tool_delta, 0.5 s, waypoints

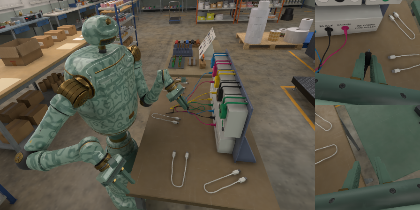R -146 652 377, 61 75 -27, -39 -1 -92, 32. L 126 598 807, 56 75 -34, -52 0 -86, 13. Base. Camera 1674, -3 58 81, 100 5 0

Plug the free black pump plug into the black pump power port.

R500500500 L576426551528500471487 B500500500
